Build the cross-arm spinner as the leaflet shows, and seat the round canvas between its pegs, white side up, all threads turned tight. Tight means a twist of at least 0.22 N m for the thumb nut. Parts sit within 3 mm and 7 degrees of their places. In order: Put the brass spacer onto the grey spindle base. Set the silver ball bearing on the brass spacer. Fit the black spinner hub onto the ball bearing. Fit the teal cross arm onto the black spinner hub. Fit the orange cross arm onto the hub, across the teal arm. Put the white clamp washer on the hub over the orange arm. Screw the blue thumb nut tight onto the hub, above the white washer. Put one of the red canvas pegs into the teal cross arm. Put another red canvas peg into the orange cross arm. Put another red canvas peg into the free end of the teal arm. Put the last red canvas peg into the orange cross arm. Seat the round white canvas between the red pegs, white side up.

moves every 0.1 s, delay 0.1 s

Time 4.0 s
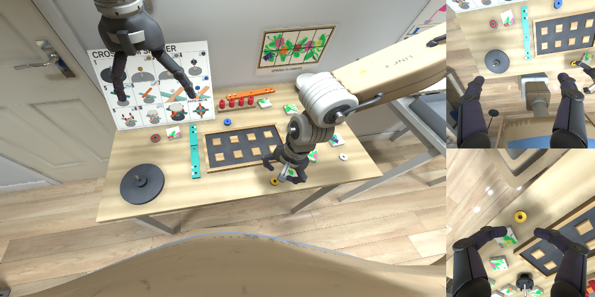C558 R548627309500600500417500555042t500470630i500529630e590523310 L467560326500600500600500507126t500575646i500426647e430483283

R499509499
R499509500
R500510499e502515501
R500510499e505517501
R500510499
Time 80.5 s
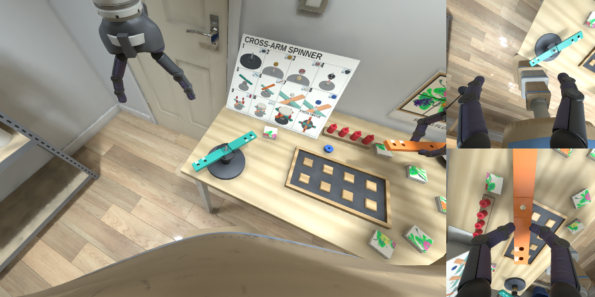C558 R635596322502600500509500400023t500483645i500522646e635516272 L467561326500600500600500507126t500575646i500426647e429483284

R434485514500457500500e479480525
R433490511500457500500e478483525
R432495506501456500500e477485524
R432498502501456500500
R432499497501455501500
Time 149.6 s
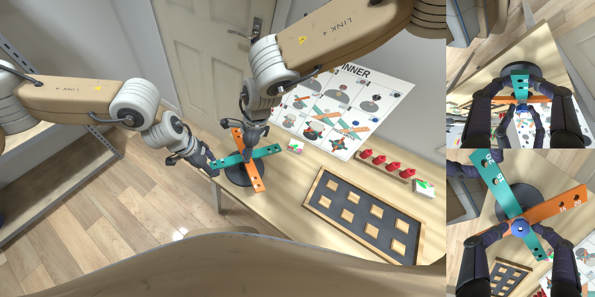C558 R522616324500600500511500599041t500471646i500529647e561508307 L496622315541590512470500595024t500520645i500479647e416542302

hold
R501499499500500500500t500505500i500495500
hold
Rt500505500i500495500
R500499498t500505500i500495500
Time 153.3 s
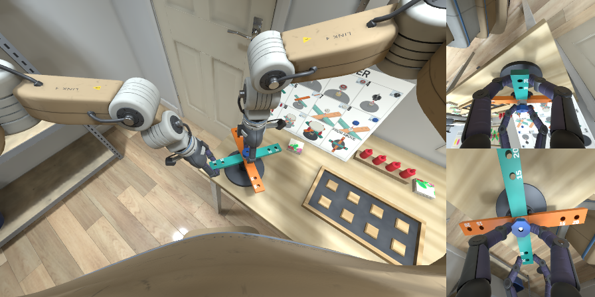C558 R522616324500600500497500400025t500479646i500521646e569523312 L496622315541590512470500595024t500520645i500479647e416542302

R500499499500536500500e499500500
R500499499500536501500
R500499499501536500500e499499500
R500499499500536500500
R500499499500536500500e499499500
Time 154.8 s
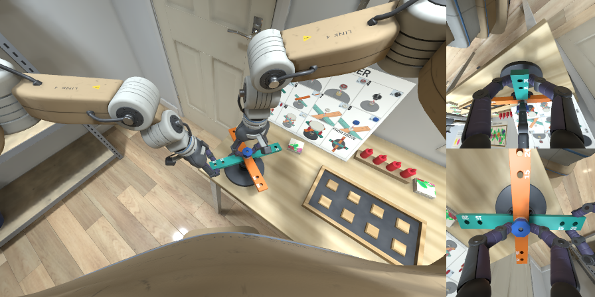C558 R522616324501600500404501471025t500479646i500521646e569523312 L496621315541590512470500595024t500520645i500479647e416541302

R500499498500507500500
R500499498500515500500e498501500
R500499499500519500500e499498500
R500499499500520500500
R500499499500520500500
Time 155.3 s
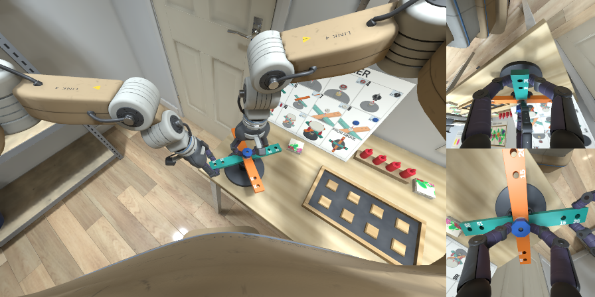C558 R522616324501600500400501494025t500479646i500521646e569523312 L496622316541590513470500595024t500520645i500479647e416542302

R500499499500520500500
R500499499500520500500e499500500
R500499499500519500500
R500498499501512500500
hold
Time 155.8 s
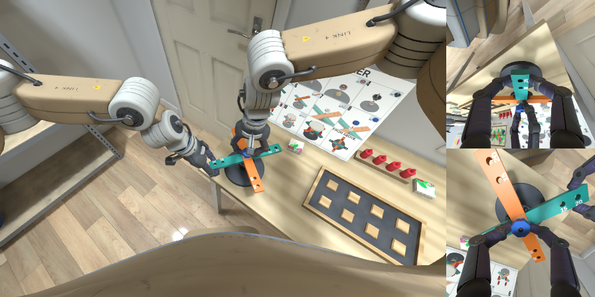C558 R522616323501600500403501525025t500479646i500521646e569523312 L496621316541590512470500595024t500520646i500480647e416541301

R500499499500502500500
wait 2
Rt500518493i500474489 Lt500486494i500522491
Rt500506498i500490497 Lt500495499i500508498
Rt500499500i500501500 Lt500501500i500499500
Rt500497500i500503500 Lt500503500i500497500
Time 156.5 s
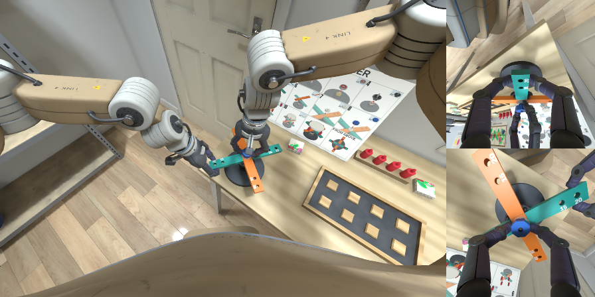C558 R522616324501600500403501526027t500478646i500521646e569523312 L496621315541590512470500595026t500522646i500479647e416541302

R501499499t500496500i500505500 Lt500504499i500495500
Rt500492500i500508500 Lt500510500i500489500
Li500491500
Lt500506501i500494500
Rt500499500i500502500 Lt500501500
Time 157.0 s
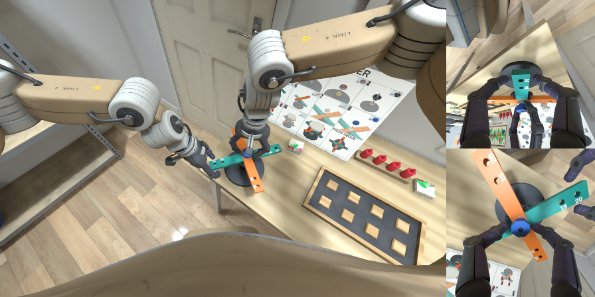C558 R522616324501600500403501526045t500469646i500530647e569524312 L496621315541590512470500595047t500532646i500469647e416541302

hold
R500497499 L500497499
R500489499e501491499 L500490499
R500479499e500482497 L499482499
R501463499e501467493 L492473500500498502500
R501450498e503461490 L481470501499495505500
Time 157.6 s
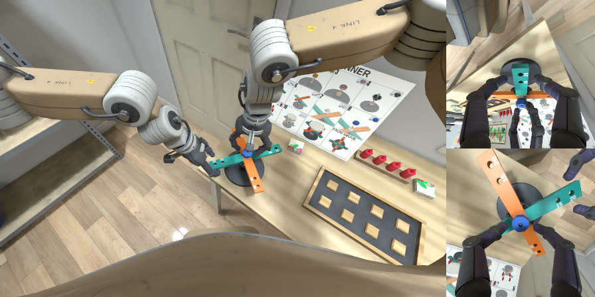C558 R522608324501600500403501526045t500469646i500530647e569516311 L495615315540591513469500595046t500531646i500469647e415537302

R501438498e504452484 L465477503497491508500
R503435498500501500500e505451480 L451491504495488511500
R511435500500505500500e510451475 L442500505493485513500
R522438501500509500500e518457474 L439502506493484514500
R537448502499515500500e528465474 L440502506492485514500e485485493
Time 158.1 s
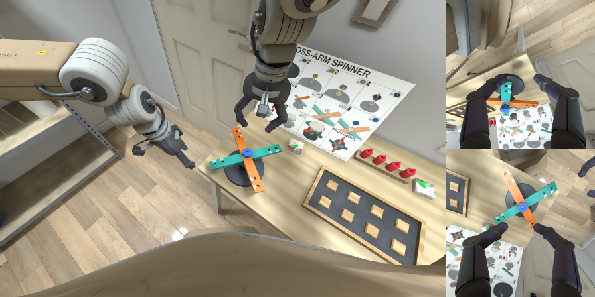C558 R529574324500600501406499535045t500469646i500530647e575492300 L466611319517598511447500585046t500531646i500469647e406528299

R550459503499520500500e536476477 L443501506492486513500e489482493
R560474504499525500500e541484478 L451500505493487511500e493481494
R565487504500527500500e542493480 L460500503494489508500e496485496
R569495504500528500500e544500482 L470500503495492506500
R569500504500528499500 L480500501496495504500
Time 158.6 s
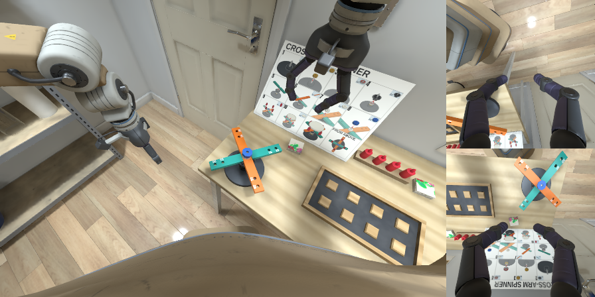C558 R560564327498600501431498572045t500469646i500530647e597484288 L444612321502600501432501573046t500531646i500469647e401520295

R567503504499528499500 L490499500498498503500
R567505504500529499500
R568506505500529499500
R567508505500528499500e525513489
R567510505500528498500e520512491
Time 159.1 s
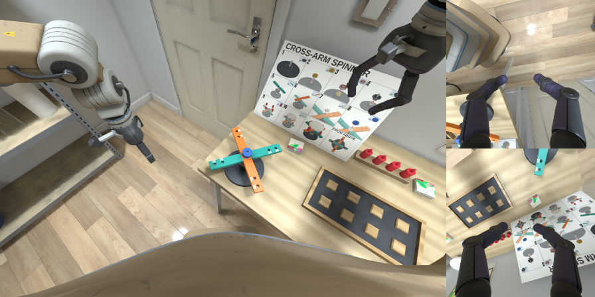C558 R590567329498600500469499595045t500469646i500530647e616491281 L442612321500600500431500572046t500531646i500469647e401520295

R567512505500528498500e518514494
R565515504500527498500e516517498
R563521504500526498500e513519501
R558530504500524498500e511522505
R552538504501522498500e511528508
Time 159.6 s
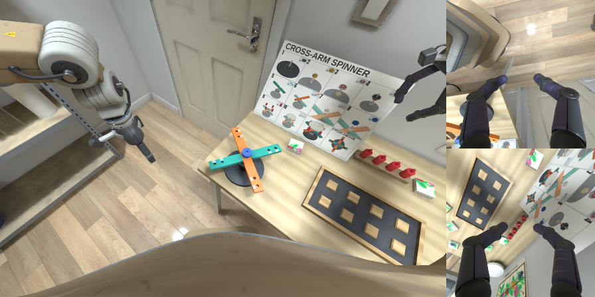C558 R623578332498600500516501599045t500469646i500530647e625500279 L442612321500600500431500572046t500531646i500469647e401520295

R542549503501518498500e511534510
R530557502500513498500e510539510
R517560502501507499500e508541511
R509561501501504499500e506541509 L499499499
R503555500e503537508
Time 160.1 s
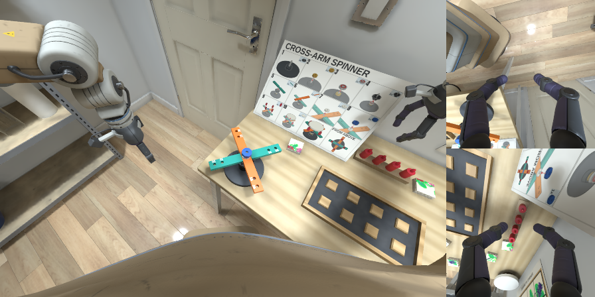C558 R637606333499600499536501593045t500469646i500530647e630519282 L442612321500600500431500572046t500531646i500469647e401520295

R500545499e502531506
R498532499e498524506
R499521499
R498510499
R499502499
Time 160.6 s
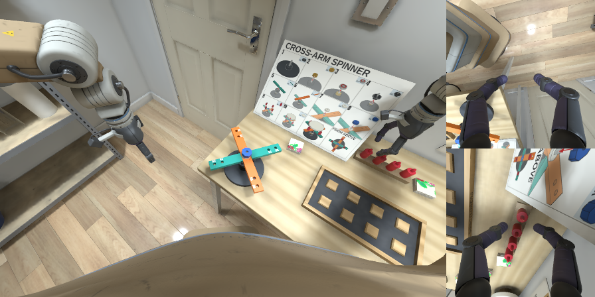C558 R637622333499600500536500593045t500469646i500530647e630529284 L442611321500600500431500572046t500531646i500469647e401520295

hold
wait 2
R498498499
R497498499 L498499499
hold
hold
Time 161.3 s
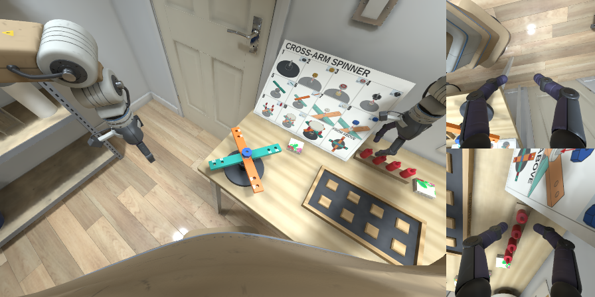C558 R637622334500600500536500593045t500469646i500530647e630529284 L442612321500600500431500572046t500531646i500469647e400520295

hold
R498505500t500503499i500496499
R498513502t500507499i500490498
R498519502500501499500t500503499i500496499
R499521500t500498501i500502501e494517508
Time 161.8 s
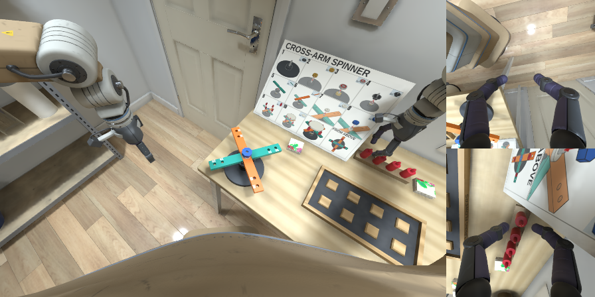C558 R636628335500600500537500593034t500474645i500524645e629532286 L442612321500600500431500572046t500531646i500469647e400520295

R499518499
R500515498
R499508499
hold
hold
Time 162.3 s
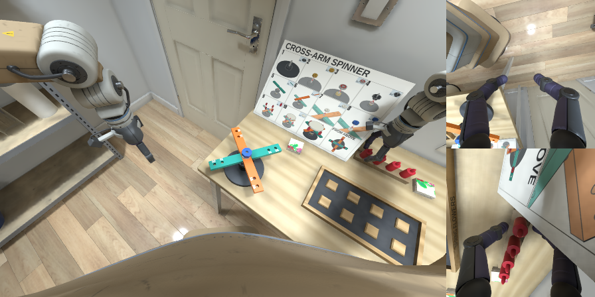C558 R636634335500600500537500593042t500470646i500529647e628537287 L442612321500600500431500572046t500531646i500469647e400520295

hold
Rt500506500i500495500
hold
Rt500506500i500495500
Rt500506500i500495500
Rt500506500i500495500
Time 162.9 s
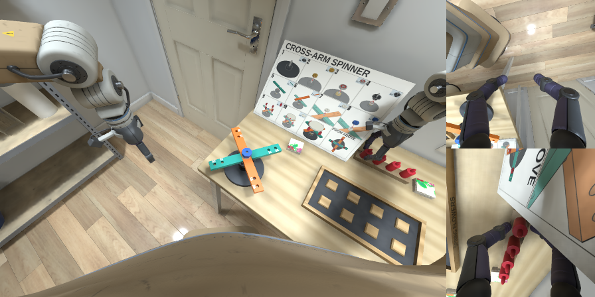C558 R637634335500600500537500593030t500477646i500524647e628537287 L442612321500600500431500572046t500531646i500469647e400520295

Rt500506500i500495500
Rt500506500i500495500
Rt500502499i500499499
Rt500507497i500490496
Rt500513494i500481492
